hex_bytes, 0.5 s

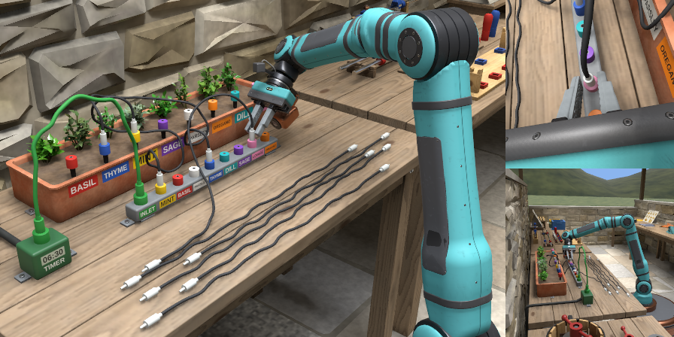R 9 648 1464, -45 70 -56, -78 -1 63, 22. Camera 1527, 0 46 89, 100 -1 0

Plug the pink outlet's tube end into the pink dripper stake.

8107F95978048147DACD5
